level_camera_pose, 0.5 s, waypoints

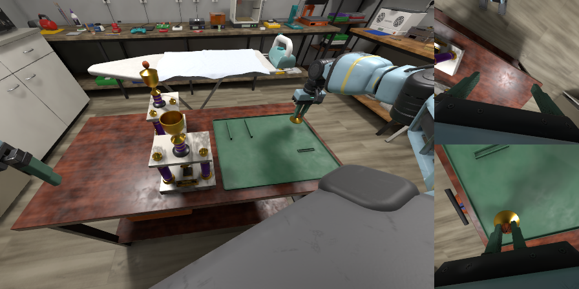R 390 431 560, 0 100 1, -100 0 -7, 20. L -387 269 113, 0 100 0, -90 0 -44, 110. Base. Head -26 49. Camera 515, 0 76 65, 100 0 0
R597608390500600501400500493020 L403567278500600500410500456110 B500500500 E500500

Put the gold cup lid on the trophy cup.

R568585374500600500400500493015
